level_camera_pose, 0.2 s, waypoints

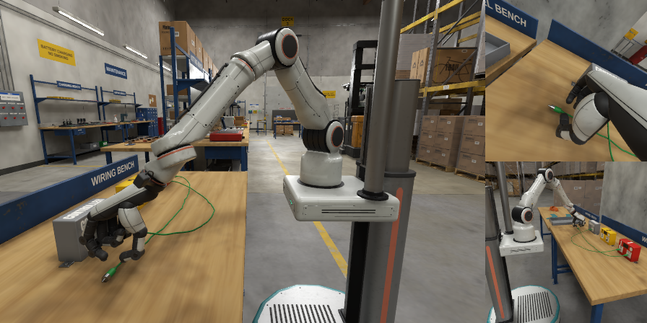R -296 336 507, -2 99 -16, -99 0 13, 15, tips 24 41 155, 24 93 156, 9 61 105, -14 57 94, -30 55 85. Base. Camera 362, 0 20 98, 100 0 0
R426584377498599484401500513015t500500500i500500500m500500500r500500500l500500500 B500500500

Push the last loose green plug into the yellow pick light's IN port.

R426588374498599485401500515015l501500500
